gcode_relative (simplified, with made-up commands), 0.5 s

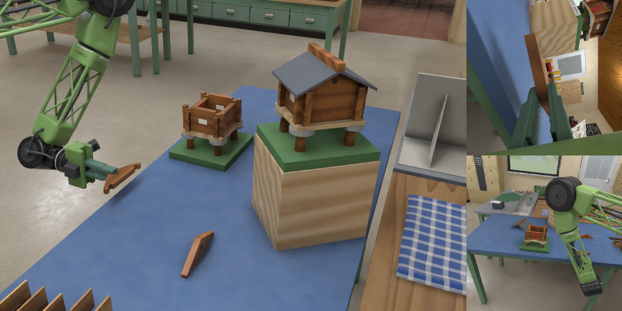R 670 -91 51, 67 -74 -3, 5 0 100, 13. Base. Camera 503 -1112 676, 38 79 -49, 91 -42 2

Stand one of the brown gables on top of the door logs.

G91 G1 X6.4 Y-6.8 Z24.8 A-0.2 B24.8 C3.1 S0.3
